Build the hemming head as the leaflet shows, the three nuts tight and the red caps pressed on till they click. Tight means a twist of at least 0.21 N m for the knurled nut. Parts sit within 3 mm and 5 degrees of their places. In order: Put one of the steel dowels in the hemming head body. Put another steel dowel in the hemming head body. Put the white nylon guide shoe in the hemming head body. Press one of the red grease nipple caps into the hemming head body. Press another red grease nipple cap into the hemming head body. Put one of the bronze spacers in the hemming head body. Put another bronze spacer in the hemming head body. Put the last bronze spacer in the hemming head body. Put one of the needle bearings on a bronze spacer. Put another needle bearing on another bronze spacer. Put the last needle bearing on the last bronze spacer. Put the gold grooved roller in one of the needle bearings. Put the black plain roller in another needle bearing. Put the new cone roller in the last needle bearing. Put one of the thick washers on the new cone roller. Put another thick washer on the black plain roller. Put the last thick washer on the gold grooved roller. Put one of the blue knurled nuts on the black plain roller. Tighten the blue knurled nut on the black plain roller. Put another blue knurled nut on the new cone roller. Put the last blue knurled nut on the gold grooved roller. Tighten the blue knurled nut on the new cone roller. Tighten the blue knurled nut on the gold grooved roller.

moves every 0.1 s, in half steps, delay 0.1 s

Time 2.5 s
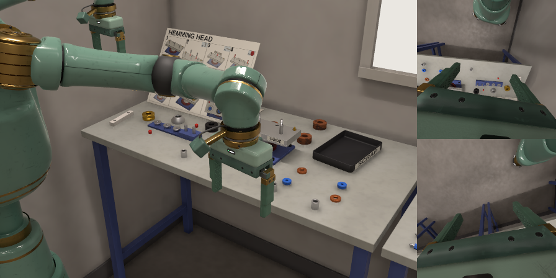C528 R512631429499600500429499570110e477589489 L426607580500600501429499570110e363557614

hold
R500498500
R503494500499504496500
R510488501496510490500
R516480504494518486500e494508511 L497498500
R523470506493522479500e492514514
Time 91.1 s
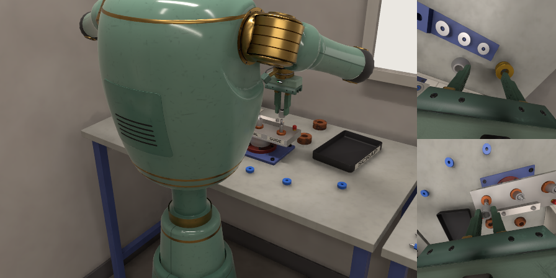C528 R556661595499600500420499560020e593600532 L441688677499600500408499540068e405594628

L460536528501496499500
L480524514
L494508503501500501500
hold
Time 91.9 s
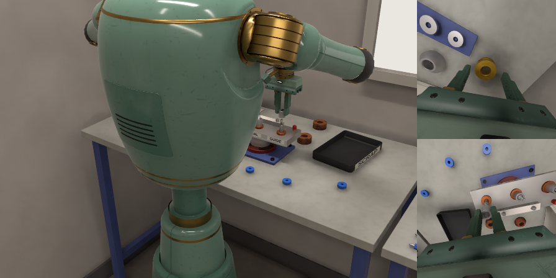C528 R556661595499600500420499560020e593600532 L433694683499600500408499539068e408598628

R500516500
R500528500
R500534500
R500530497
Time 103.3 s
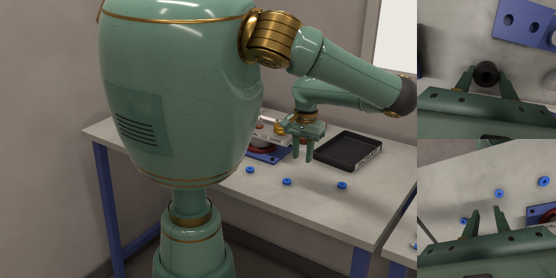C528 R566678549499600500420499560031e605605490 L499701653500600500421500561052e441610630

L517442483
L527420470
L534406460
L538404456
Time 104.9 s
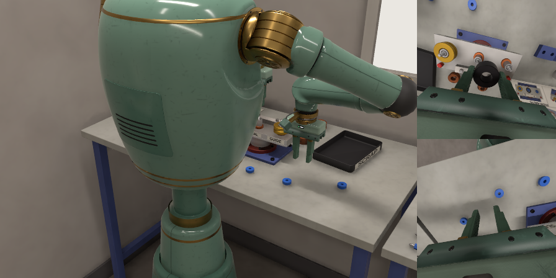C528 R566678549499600500420499560031e605605490 L537660612499600501421499561052e469593631

L506502491
L500498500
hold
hold
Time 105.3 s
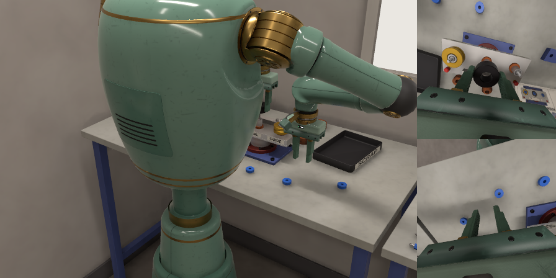C528 R566678549499600500420499560031e605605490 L540663609500600500421499561052e472595629

hold
L499504499
L497512497
L497524497
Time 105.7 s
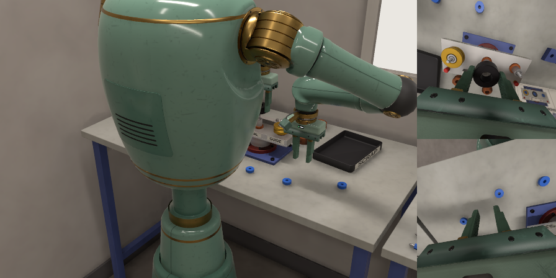C528 R566678549499600500420499560031e605605490 L540664609500600500421499561052e472596629

L499532499
L500528500
L500518500
L499508499
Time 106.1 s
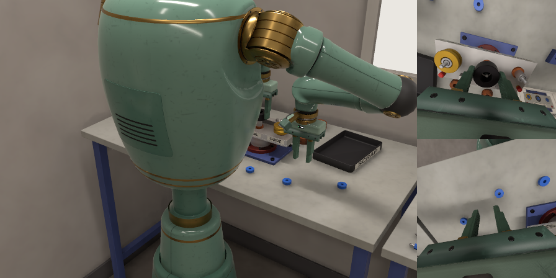C528 R566678549499600500420499560031e605605490 L540670609499600500421499561052e472599627

hold
hold
hold
L499514499
L499528499
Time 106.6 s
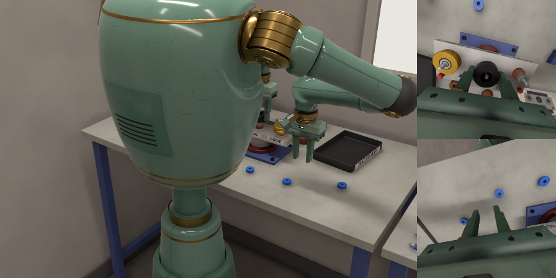C528 R566678549499600500420499560031e605605490 L540671609500600500421500561052e472601627

L499524499
L500512500500500500515
L500504500500500500511
hold
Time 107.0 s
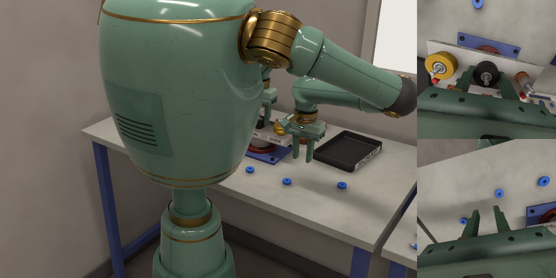C528 R566678549499600500420499560031e605605490 L540676609499600500421499561067e472603625

L499500499
L499496499500500500510
L496470501
L492442509
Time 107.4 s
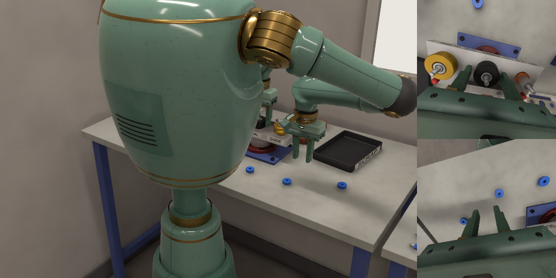C528 R566678549499600500420499560031e605605490 L540675609499600500421499561073e472601626

L470432527
L449436545
L434452561
L424470568
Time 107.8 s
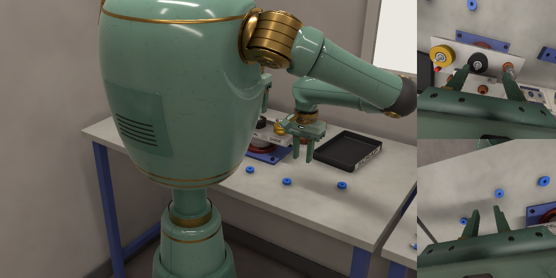C528 R566678549499600500420499560031e605605490 L532662616500600501421500561073e461593634

L421480571
L421488571
L421504571
L422522569
